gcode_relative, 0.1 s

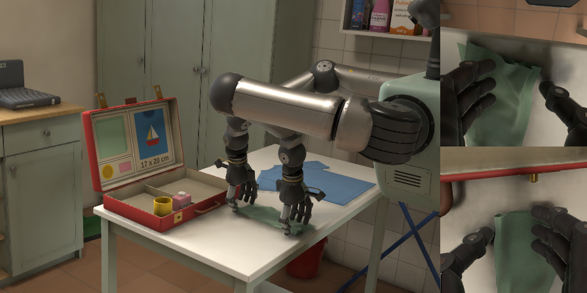R 597 -40 33, 1 -24 -97, 0 -97 24, 43, tips 0 -33 145, 23 28 146, 0 28 146, -23 28 147. L 397 -31 30, 0 -24 -97, 0 97 -24, 49, tips 0 39 146, 23 -28 147, 0 -28 147, -23 -28 146. Base. Camera -255 1223 662, 58 -77 -28, -79 -61 6

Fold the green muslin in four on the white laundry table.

T1 G91 G1 X-0.2 Y1.2 Z7.1 A1.9 B0.0 C0.0 S40.7
T2 G91 G1 X-0.2 Y0.4 Z7.8 A2.1 B-0.1 C0.0 S44.9
T2 M100 (thumb) 0.0 -4.5 -0.7
